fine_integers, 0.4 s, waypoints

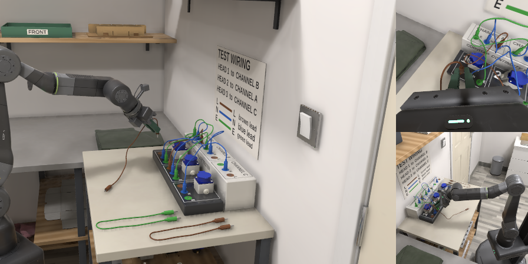R 611 -207 144, 70 -12 -71, -6 -99 12, 11. Base. Camera -481 -1269 636, 75 59 -31, 63 -78 4
61058,-20671,14395,27876,-132,11364,1115,0,0,0

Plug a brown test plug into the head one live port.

64205,-20507,10295,28611,-1642,11689,0,-5,4,0
